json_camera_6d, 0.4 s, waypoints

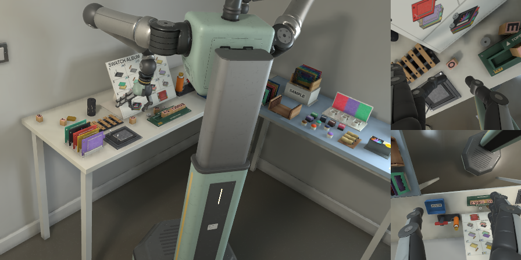R 176 -373 1940, -15 83 54, -65 33 -69, 126, tips 0 -75 145, 23 74 147, 0 74 147, -23 74 147. L -278 -108 1906, -27 78 56, 95 12 29, 35, tips 0 28 145, 23 -100 131, 0 -25 147, -23 -102 130. Base. Camera 1074, 15 -83 -54
{"right": {"position": [0.176, -0.373, 1.940], "rotation": [0.747, 0.450, -0.490, -0.648, 0.327, -0.688], "gripper": 0.126, "thumb": [0.000, -0.075, 0.145], "index": [0.023, 0.074, 0.147], "middle": [0.000, 0.074, 0.147], "ring": [-0.023, 0.074, 0.147]}, "left": {"position": [-0.278, -0.108, 1.906], "rotation": [-0.160, -0.612, 0.775, 0.948, 0.122, 0.292], "gripper": 0.035, "thumb": [0.000, 0.028, 0.145], "index": [0.023, -0.100, 0.131], "middle": [0.000, -0.025, 0.147], "ring": [-0.023, -0.102, 0.130]}, "base": [0.000, 0.000, 0.000]}

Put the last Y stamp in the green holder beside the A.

{"right": {"position": [0.176, -0.373, 1.940], "rotation": [0.747, 0.450, -0.490, -0.648, 0.327, -0.688], "gripper": 0.126, "thumb": [0.000, -0.075, 0.145], "index": [0.023, 0.074, 0.147], "middle": [0.000, 0.074, 0.147], "ring": [-0.023, 0.074, 0.147]}, "left": {"position": [-0.353, -0.112, 1.860], "rotation": [-0.755, -0.496, 0.430, 0.620, -0.324, 0.715], "gripper": 0.035, "thumb": [0.000, 0.027, 0.145], "index": [0.023, -0.102, 0.129], "middle": [0.000, -0.025, 0.147], "ring": [-0.023, -0.102, 0.129]}, "base": [0.000, 0.000, 0.000]}
